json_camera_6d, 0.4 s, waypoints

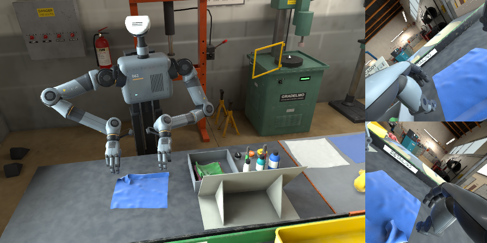R -327 233 1322, 5 97 25, 5 25 -97, 46, tips 17 16 123, 26 78 125, 6 79 125, -13 40 67. L -97 217 1332, 5 97 25, -5 -25 97, 46, tips 17 -16 123, 26 -78 124, 6 -78 125, -13 -40 67. Base. Camera 1782, -4 -87 -50
{"right": {"position": [-0.327, 0.233, 1.322], "rotation": [0.998, -0.057, 0.038, 0.051, 0.247, -0.968], "gripper": 0.046, "thumb": [0.017, 0.016, 0.123], "index": [0.026, 0.078, 0.125], "middle": [0.006, 0.079, 0.125], "ring": [-0.013, 0.040, 0.067]}, "left": {"position": [-0.097, 0.217, 1.332], "rotation": [-0.997, 0.065, -0.035, -0.050, -0.248, 0.967], "gripper": 0.046, "thumb": [0.017, -0.016, 0.123], "index": [0.026, -0.078, 0.124], "middle": [0.006, -0.078, 0.125], "ring": [-0.013, -0.040, 0.067]}, "base": [0.000, 0.000, 0.000]}

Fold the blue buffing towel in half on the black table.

{"right": {"position": [-0.327, 0.239, 1.324], "rotation": [0.998, -0.062, 0.034, 0.050, 0.271, -0.961], "gripper": 0.041, "thumb": [0.017, 0.019, 0.123], "index": [0.026, 0.076, 0.125], "middle": [0.006, 0.077, 0.125], "ring": [-0.013, 0.041, 0.067]}, "left": {"position": [-0.097, 0.223, 1.330], "rotation": [-0.997, 0.065, -0.036, -0.053, -0.277, 0.959], "gripper": 0.047, "thumb": [0.017, -0.015, 0.123], "index": [0.026, -0.078, 0.124], "middle": [0.006, -0.078, 0.125], "ring": [-0.013, -0.040, 0.067]}, "base": [0.000, 0.000, 0.000]}
